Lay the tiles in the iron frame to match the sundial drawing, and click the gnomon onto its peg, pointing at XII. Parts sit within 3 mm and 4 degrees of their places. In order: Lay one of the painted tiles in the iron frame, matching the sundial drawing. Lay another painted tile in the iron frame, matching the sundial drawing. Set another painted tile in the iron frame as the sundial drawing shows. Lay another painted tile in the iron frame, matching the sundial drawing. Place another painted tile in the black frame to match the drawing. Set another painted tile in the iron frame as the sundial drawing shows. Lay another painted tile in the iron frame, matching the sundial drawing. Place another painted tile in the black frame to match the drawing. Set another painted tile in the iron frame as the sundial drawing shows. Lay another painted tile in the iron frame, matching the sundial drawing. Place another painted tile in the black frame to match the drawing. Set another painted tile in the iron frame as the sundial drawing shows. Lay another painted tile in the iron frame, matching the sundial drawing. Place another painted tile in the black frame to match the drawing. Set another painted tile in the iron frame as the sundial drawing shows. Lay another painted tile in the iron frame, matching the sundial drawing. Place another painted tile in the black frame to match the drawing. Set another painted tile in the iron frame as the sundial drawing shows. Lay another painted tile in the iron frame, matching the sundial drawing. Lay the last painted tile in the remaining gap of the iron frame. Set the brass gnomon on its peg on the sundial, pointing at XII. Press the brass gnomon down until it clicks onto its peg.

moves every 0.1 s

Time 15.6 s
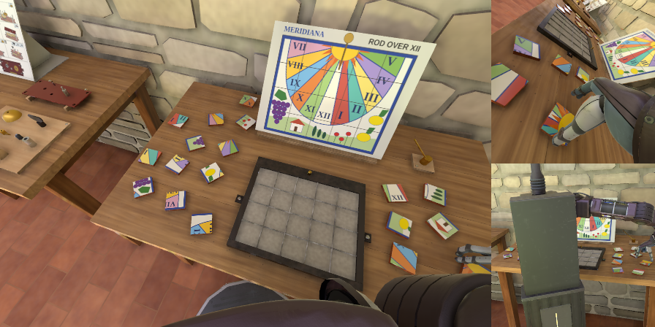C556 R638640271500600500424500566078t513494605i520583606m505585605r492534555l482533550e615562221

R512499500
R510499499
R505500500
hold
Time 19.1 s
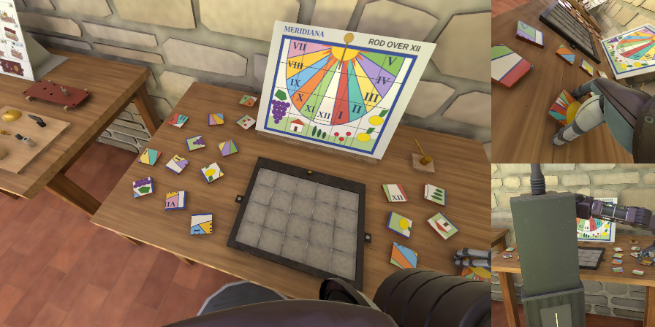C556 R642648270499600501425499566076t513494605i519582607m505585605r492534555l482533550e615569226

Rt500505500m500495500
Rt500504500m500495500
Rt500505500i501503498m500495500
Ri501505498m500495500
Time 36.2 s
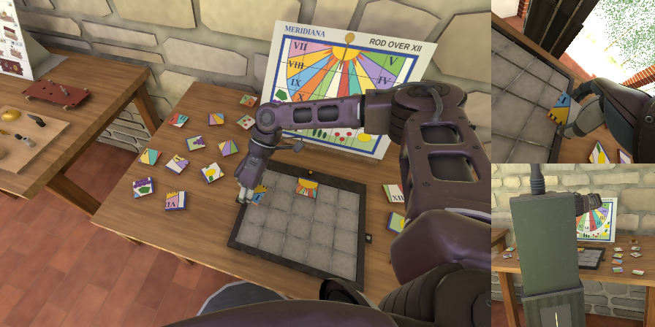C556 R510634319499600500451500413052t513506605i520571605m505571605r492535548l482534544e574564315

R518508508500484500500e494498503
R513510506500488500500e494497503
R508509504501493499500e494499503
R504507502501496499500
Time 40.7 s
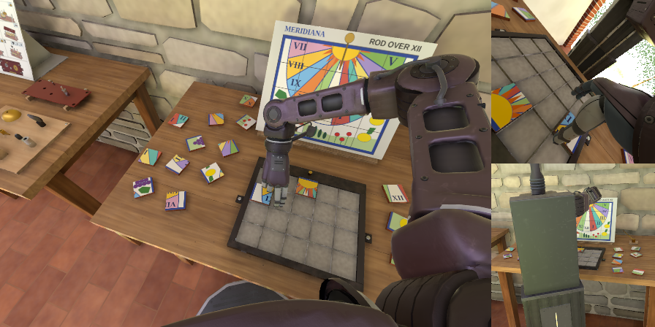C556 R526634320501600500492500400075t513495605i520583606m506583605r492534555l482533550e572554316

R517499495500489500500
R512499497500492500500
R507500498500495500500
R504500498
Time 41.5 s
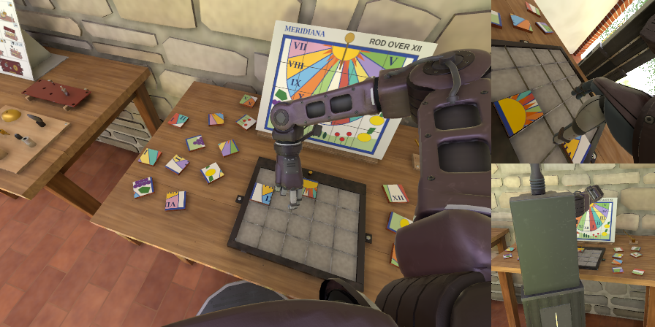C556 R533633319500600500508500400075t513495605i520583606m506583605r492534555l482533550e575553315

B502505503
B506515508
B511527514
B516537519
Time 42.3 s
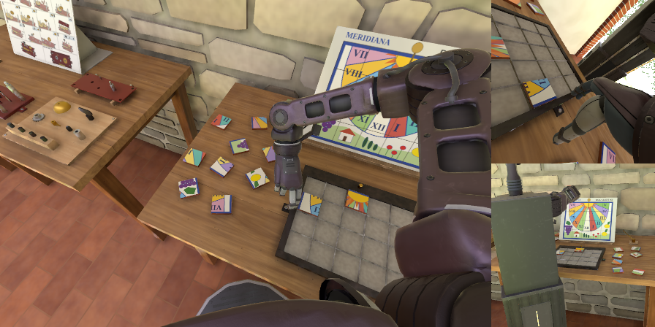C556 R533633318500600500508500400075t513495605i520583606m506583605r492534555l482533550e574553315

B526565533
B526564534
B524561532
B523557530
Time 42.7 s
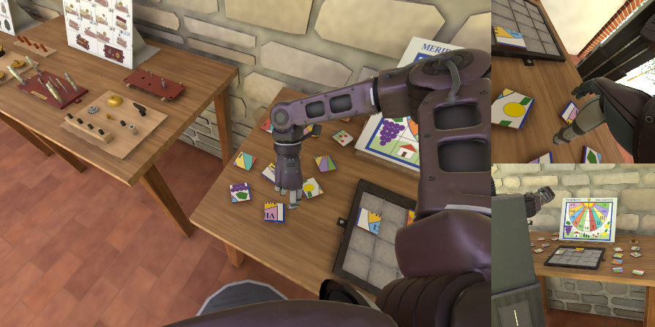C556 R533633318500600500508500400075t513495605i520583606m506583605r492534555l482533550e575553315

B520549525
B517541521
B513532517
B509520511
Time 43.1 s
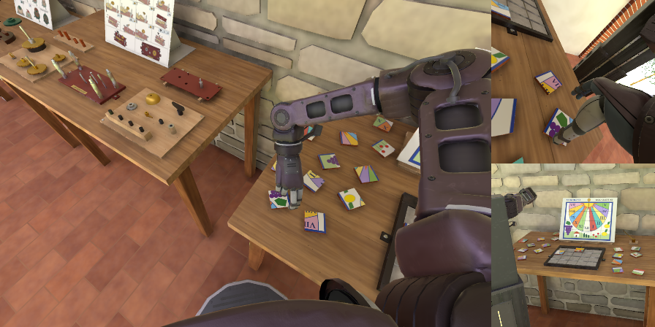C556 R534633318500600500508500400075t513495605i520583606m506583605r492534555l482533550e576553315

R501499499 B504509505
hold
hold
hold
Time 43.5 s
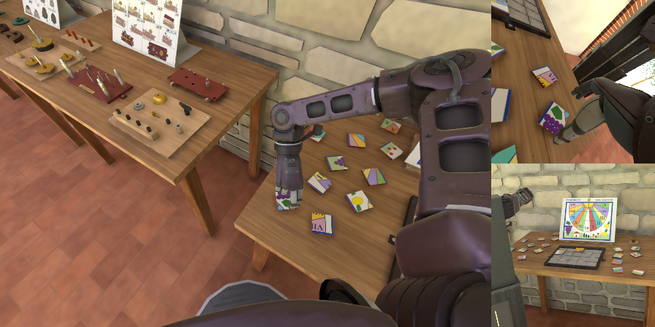C556 R533633318500600500508500400075t513495605i520583606m506583605r492534555l482533550e575552315

hold
hold
hold
hold
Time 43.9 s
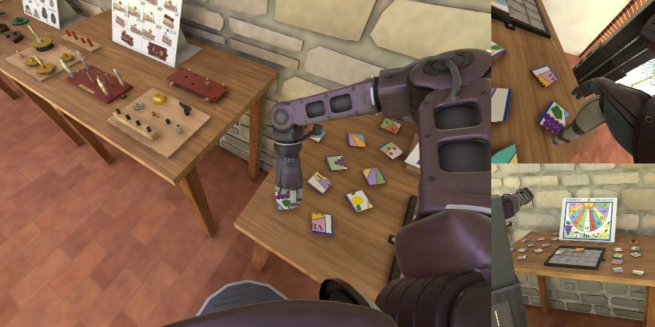C556 R533633319500600500508500400075t513495605i520583606m506583605r492534555l482533550e575553315

R500502499
R500505498
R500509498
R500511498
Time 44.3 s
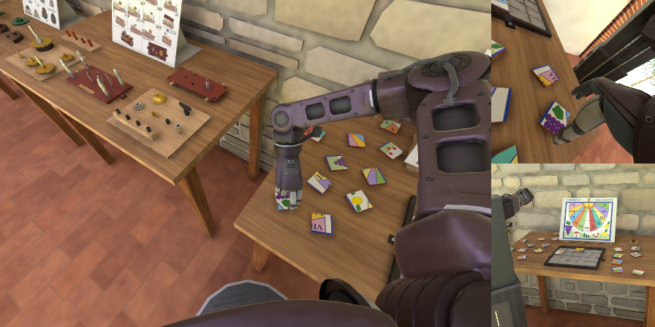C556 R533635318500600500508500400075t513495605i520583606m506583605r492534555l482533550e575554315

R499510499500499500500
R499507499
hold
hold
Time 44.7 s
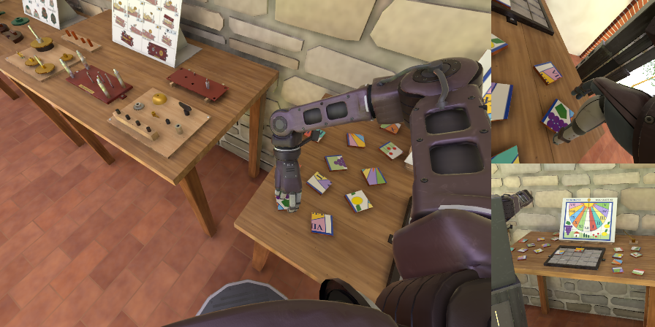C556 R533638318500600500509500400075t513495605i520583606m506583605r492534555l482533550e574556315

hold
R499509499t500504500i500496500m500495500
R499517499499500500500
R499521499i500496500
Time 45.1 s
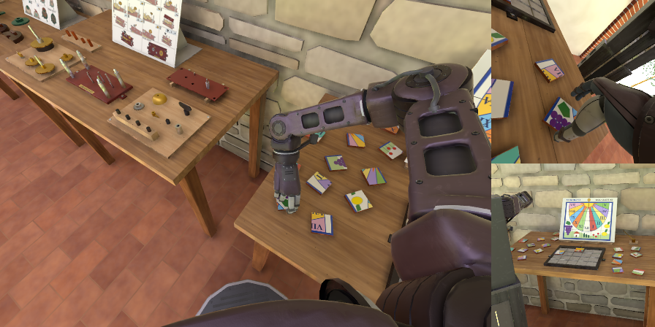C556 R533642318500600499509499400068t513499605i520579606m506579605r492534555l482533550e573558316

R499517500t500503500i500496500m500495500
R499512500t500503500i500496500m500495500
R499507499i500496500m500495500
R499503499t500503500i500496500m500495500
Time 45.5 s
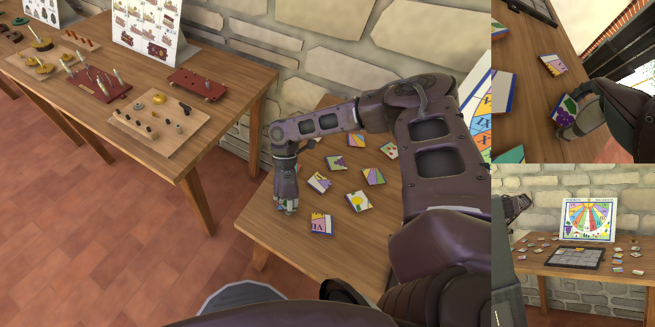C556 R533647318500600499509499400060t513502605i520575606m506574605r492534555l482533550e571562316

R499501499t500503500i500496500m500495500
Ri500496500m500495500
Rt500503500i500496500m500495500
Rt500500499i500496500m499500500
Rt500498500i500496500m500501500
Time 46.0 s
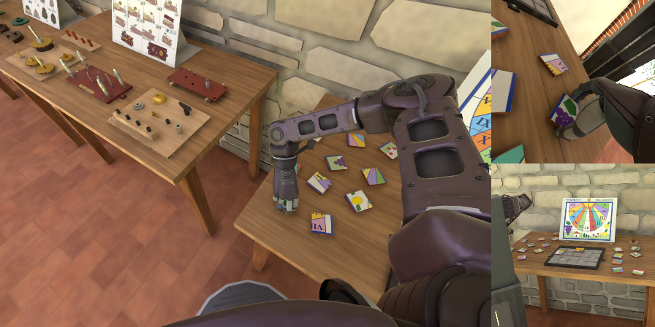C556 R533647318500600499509499400054t513503604i520570606m505570606r492534555l482533550e571562316

Rt500501500i500500499m500499500
Rt500507500i500499499m500496499r500500499l500500499
Rt500513500i500497500m500493499r500500497l500500498
Rt500513500i499494500m500493499
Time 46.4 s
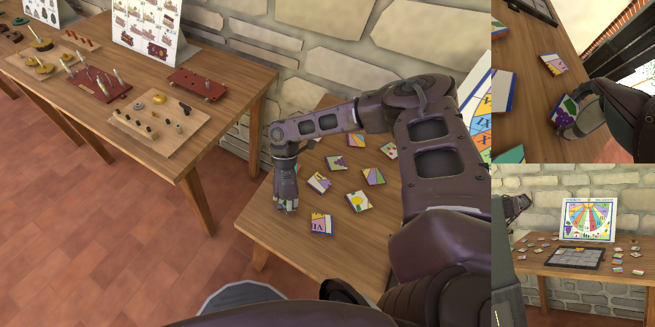C556 R533647318500600499509499400052t513505605i520570605m505569605r492534554l482533549e571562316

Rt500512500i499492500m500492499l501500498
R500495499t500511500r500500498l501501498e501494500
R500487499t500510500i500494500m500493499r500500498e501489501
R499478499500502500500t500510500i500495500m500494499r500500498l500500498
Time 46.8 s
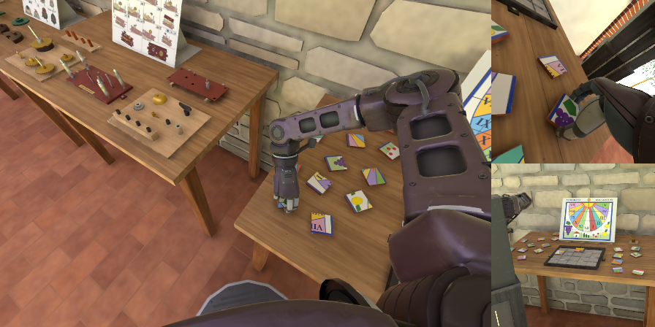C556 R533645318500600499509499400052t513504605i520568605m505568605r492534551l483534546e571560316

R499472499500504500500t500510500i500496500m500495499r500500498l500500498
R499471499500508500500t500509500r500500498
R499476499501511500500r500500498l500500498
R499484499501515500500r500501498l500501499
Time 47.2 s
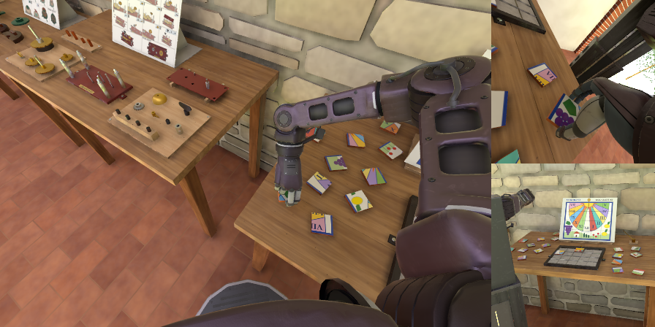C556 R533635318500600500498500400052t513504605i520569606m505568605r492534549l482534544e576554314

R499492499500518500500l500501499
R499497499500521500500e514497493
R499499499500522500500r499501500
R500499499500521500500
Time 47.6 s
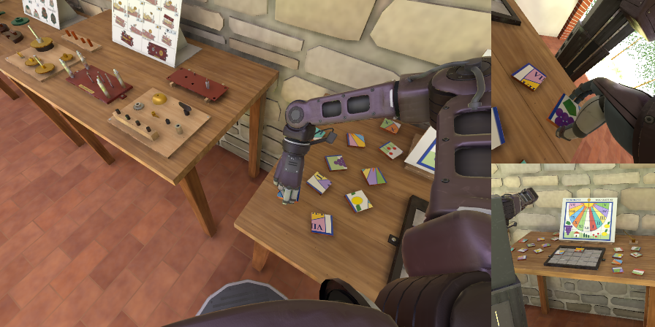C556 R533633318500600500471500404052t513504605i520569606m505568605r492535548l482535544e581553312

R500499499500521500500
R499500499500521500500
R499500499500521500500e518507487
R499500499500521500500
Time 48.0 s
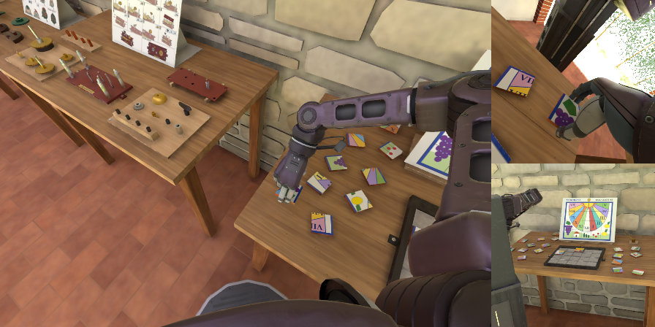C556 R533634318500600500446500416052t513504605i520569606m505568605r491536548l482535544e587554308

R500499499500521500500
R500499499500521500500
R499499499500521500500
R499499499500521500500
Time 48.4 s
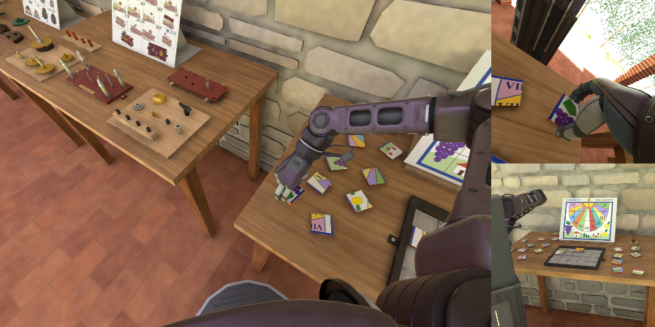C556 R533634318500600500425500434052t513504605i520569606m505568605r491536548l482535544e593556303

R499500499500521500500
R499500499500521500500
R499500499500521500500
R499499499500521500500
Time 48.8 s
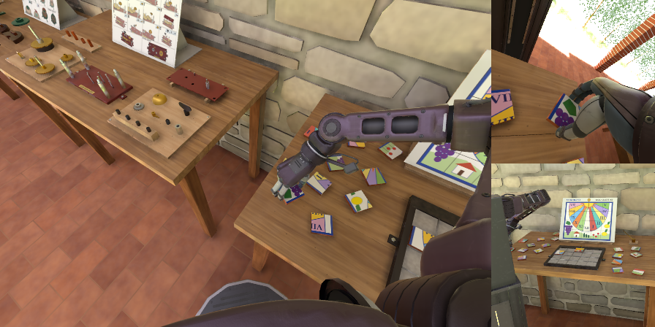C556 R533634318500600499409500458052t513504605i520569606m505568605r491536548l482535544e598556299

R499499499500521500500
R500499499500521500500e512502486
R500499499500521500500e512505485
R499499499501521500500
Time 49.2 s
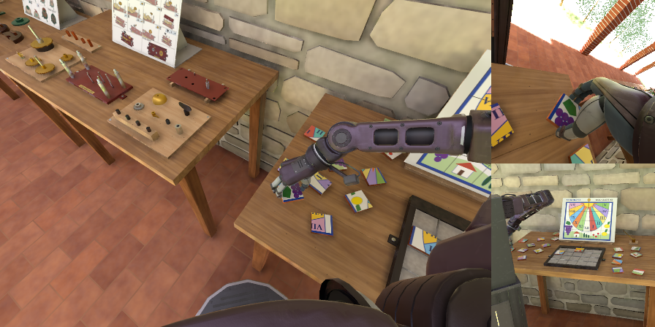C556 R533634318500600499401500485052t513504605i520569606m505568605r491536548l482535544e602556294

R499499500501521500500e511502486
R499500499500521500500
R499500499500521500500
R499499499500521500500
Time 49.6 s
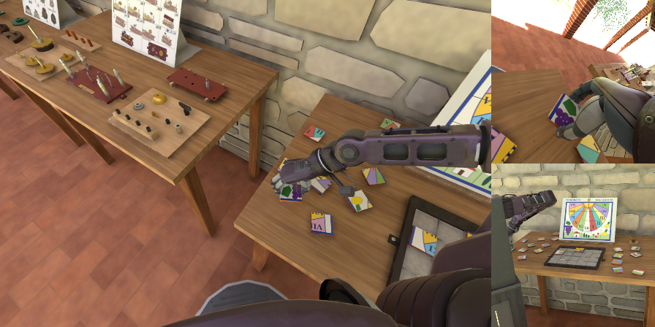C556 R533633318500600500401500512052t513504605i520569606m505568605r491536548l482535544e605556289

R499499500500521500500t501509500m500496499
R498499500500517500500
R499500499500510500500
hold
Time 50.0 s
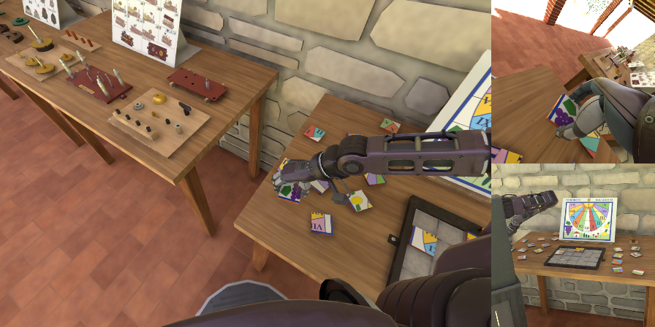C556 R533633319500600500405500531052t513504605i520569606m505568605r491536548l482535544e607557287

hold
hold
R499499499500508500500
R499499499500515500500
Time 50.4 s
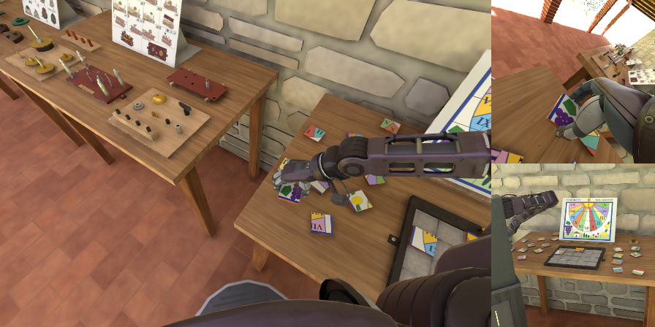C556 R533633318500600500407500536052t513504605i520569606m505568605r491536548l482535544e607557286

R499500499500521500500
R499500499500521500500
R498500500500521500500
R499499500500521500500
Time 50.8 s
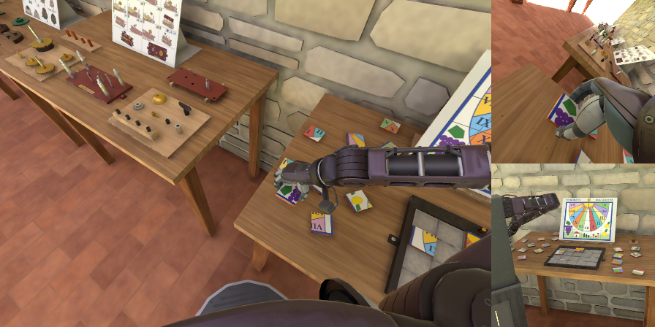C556 R533633319500600500420500560052t513504605i520569606m505568605r491536548l482535544e608560284

R499499500500522500500
R500499499500522500500
R505500500500521500500
R513500501500521499500
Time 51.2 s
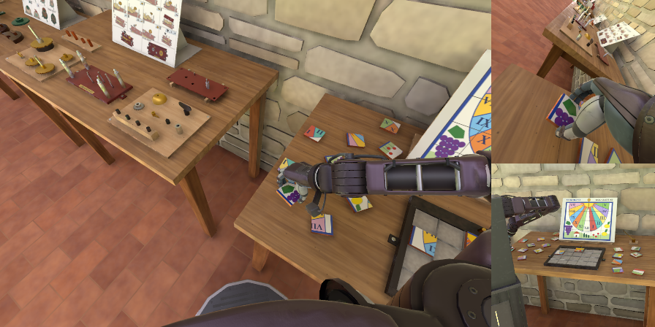C556 R534633319499600500440500580052t513504605i520569606m505568605r491536548l482535544e608563283

R526500502500521499500
R538500502500521500500
R548500500500521500500
R554499497500521500500
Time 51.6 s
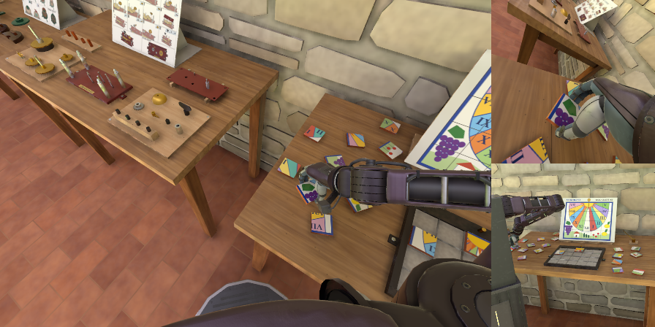C556 R547633319499600500461500592052t513504605i520569606m505568605r491536548l482535544e613561274

R558500492500521499500
R557499489500521499500
R557500483500522499500
R555499479500522500500e508483453
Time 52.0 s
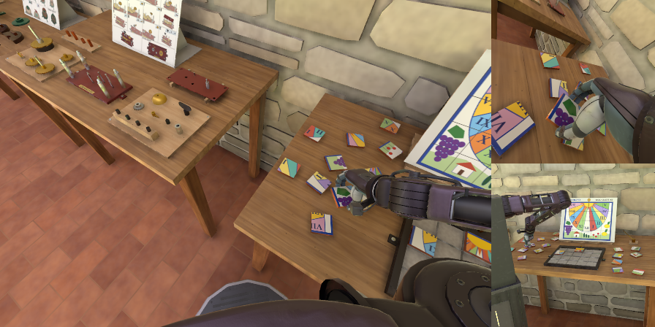C556 R572633314500600500492500600052t513504605i520569606m505568605r491536548l482535544e618554257

R552500473500521500500
R548500469500521500500
R545500464500521499500
R543500460500521499500
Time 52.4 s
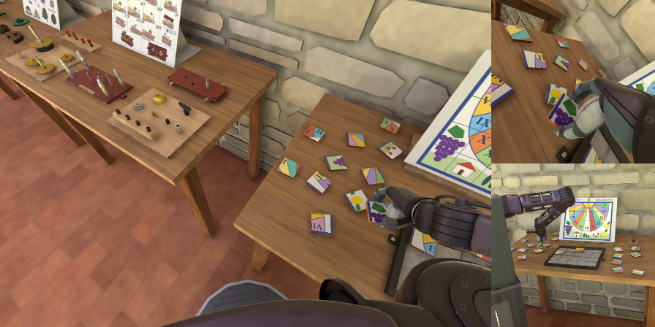C556 R590633302500600500520500598052t513504605i520569606m505568605r491536548l482535544e619548239

R539500456500521499500
R535501454500521500500
R529503455500519500500
R523506459499517500500
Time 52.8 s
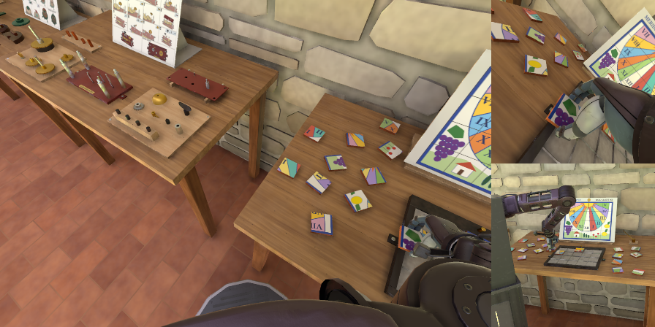C556 R603634285499600501545500589052t513504605i520569606m505568605r491536548l482535544e615544221

R515509469499513500500
R511510477499510499500
R506509487
R503506493500503500500
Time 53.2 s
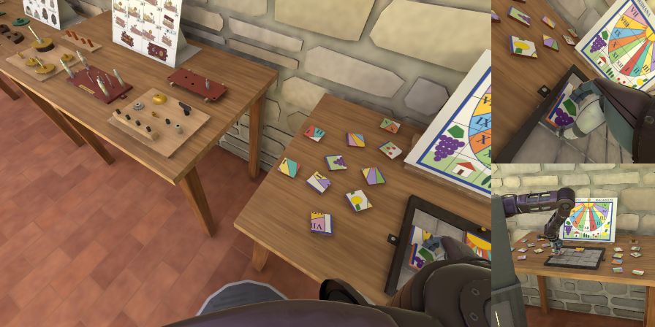C556 R607638276500600500555500584052t513504605i520569606m505568605r491536548l482535544e611545213

R500503498500501500500
hold
hold
Rt499508500m500496500
hold
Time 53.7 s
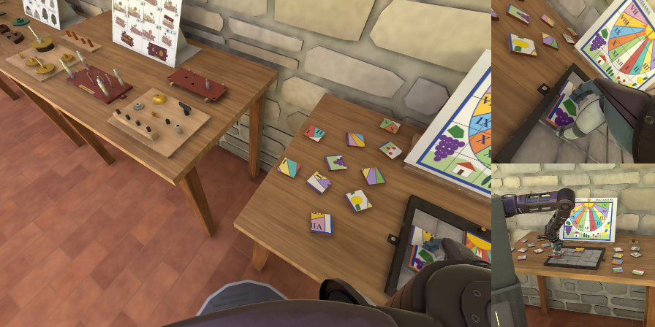C556 R608638276500600500556500583052t513504605i520569606m505568605r491536548l482535544e611546212

hold
hold
R499500502
hold
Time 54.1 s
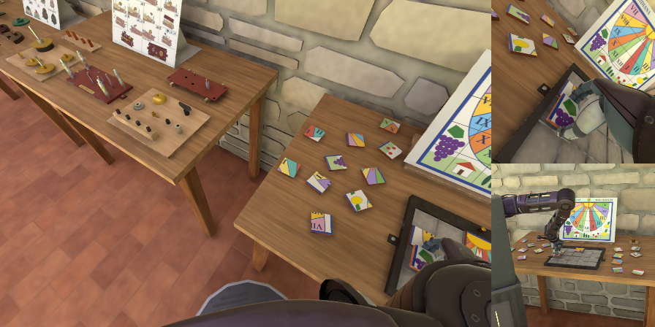C556 R608638276500600500556500583052t512504605i520569606m506569606r491536548l482535544e611546213

hold
hold
R497504502500500494500t501508500e501512500
R496508503500500489500e502522502
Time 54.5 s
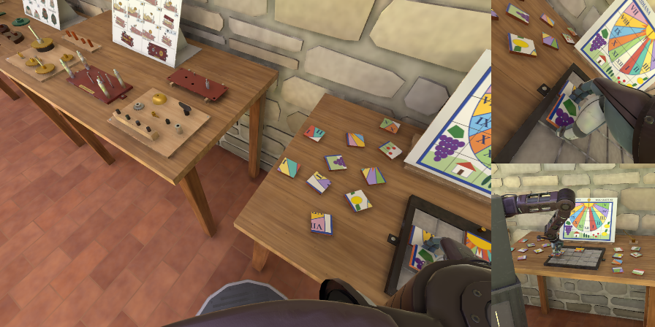C556 R608639276502600500556499583052t512504605i520569606m506569606r491536548l482535544e612547213

R496509504500500488500
R497507503500500491500
R498505502500500495500
R498503501
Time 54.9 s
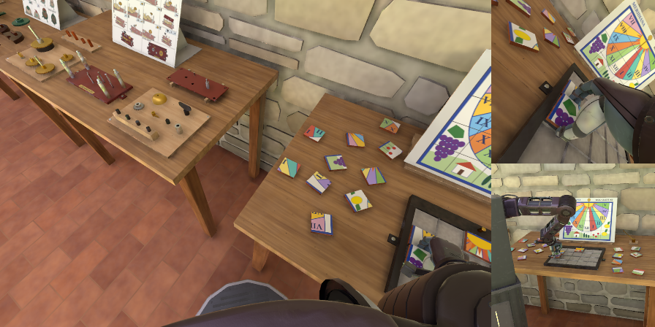C556 R607642277514599500555492583052t513504605i520569606m506568606r491536548l482535544e612554214

R498501501500500499500
R497500502
hold
hold
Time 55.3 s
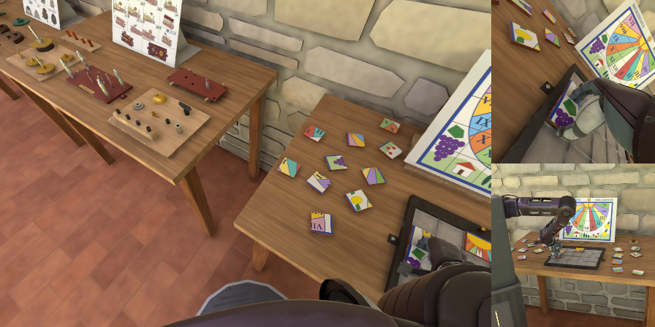C556 R607642278515599501555491583052t513504605i520568606m506568606r491536548l482535544e613555215

hold
Rt501504500i500498500m500498500
Rt501500500i500499500m500499500
Rt500498500i500502500m500502500
Rt500496500i500505500m500505500
Rt500496500i500506500m500506500
